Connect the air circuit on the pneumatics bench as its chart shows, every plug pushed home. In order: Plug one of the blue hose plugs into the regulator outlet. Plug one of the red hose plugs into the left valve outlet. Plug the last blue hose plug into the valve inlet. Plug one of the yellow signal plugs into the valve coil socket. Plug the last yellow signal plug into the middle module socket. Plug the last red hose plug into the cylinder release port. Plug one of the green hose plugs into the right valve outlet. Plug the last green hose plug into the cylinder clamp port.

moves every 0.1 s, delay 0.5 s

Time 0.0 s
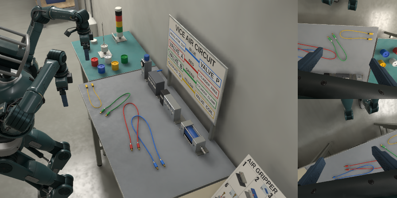C540 R407729521500600500477500597110e384696452 L418726609500600500477500597110e354687645

hold
B501499500
B503496500
B506492500
B510487500
B513483500
B516479500
B519476500
B521472500
B523470500
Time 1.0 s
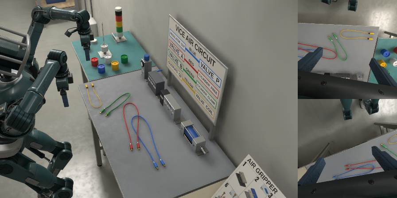C540 R409729520500600500477500597110e386696451 L419726608500600500477500597110e355687643

B525467500
B527465500
B528464500
B529463500
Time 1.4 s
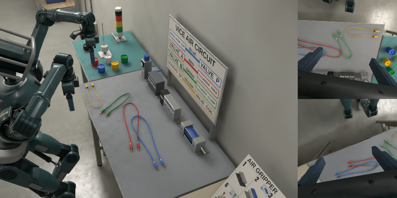C540 R417729513500600500477500597110e394696444 L428726601500600500477500597110e364687636

B530462500
B530461500
B529462500
B528463500
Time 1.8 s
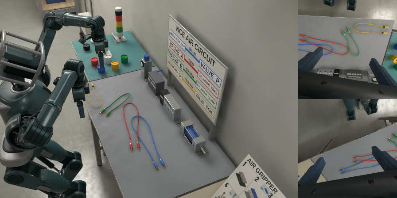C540 R431729502500600500477500597110e408696433 L441726589500600500477500597110e377687625

B528464500
B527466500
B525468500
B523470500
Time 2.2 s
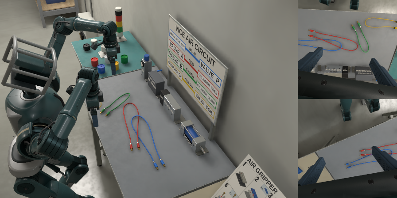C540 R447729489500600500477500597110e424696420 L457726576500600500477500597110e393687612

B520473500
B518477500
B515480500
B512484500
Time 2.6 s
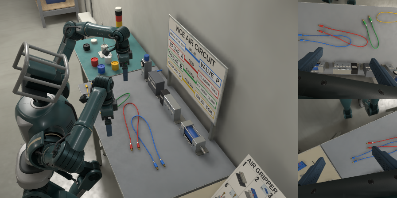C540 R462729476500600500477500597110e439696407 L473726564500600501477499597110e409687599

B509488500
B506492500
hold
hold
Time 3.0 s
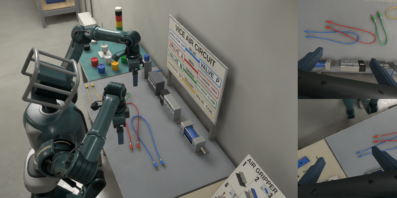C540 R474729467500600500477500597110e451696398 L484726554500600501477499597110e420687590

hold
hold
hold
hold
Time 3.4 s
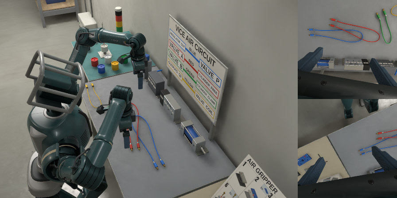C540 R479729462500600500477500597110e456696393 L490727550500600501477499597110e425687585

hold
hold
R500497500e500497500 L500497500e500497500
R500490500e500490500 L500490500e500490500
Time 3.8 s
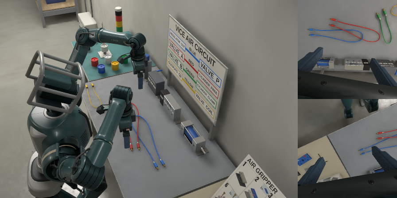C540 R479729462500600500477500597110e456696393 L489726550500600500477500597110e425687585

R500482500e500482500 L500482500e500482500
R500476500e500478500 L500476500e500478499
R500474500e500477501 L500474500e500478499
R500476500e500478501 L500475500e500479499
R500479500e500479500 L500479500e500479500
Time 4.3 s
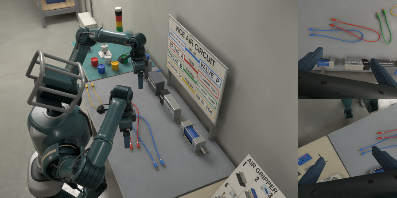C540 R479728462500600500477500597110e456696393 L489725550500600500477500597110e425686585

R500478500e500479500 L500479499e500479500
R500479500e500479500 L500479500e500479500
R500480500e500479500 L500480500e500479500
R500482500e500480499 L500482500e500479501
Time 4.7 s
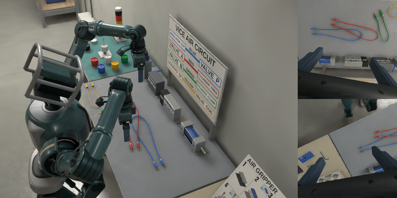C540 R479717462500600500477500597110e456687394 L489715550500600500477500597110e425678585

R500486500e501482498 L500487500e500481502
Re501490499 L500494500
hold
hold
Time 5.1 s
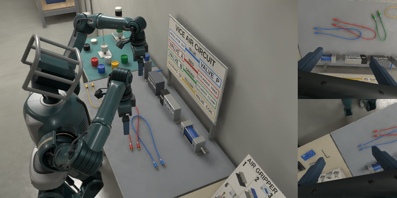C540 R479708462500600500477500597110e456678394 L490706550500600500477500597110e426669585

hold
hold
hold
L500500499499500500500
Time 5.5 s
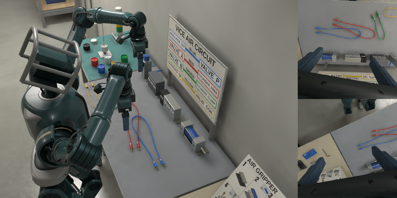C540 R479704462500600500477500597110e456671393 L489701549500600500477500597110e426661585

L501500497497499499500
L501501494495499499500
L502502490492498498500
L503502487488497498500e497502507
L504500484485496498500e495503508
L504498480483495497500e495505510
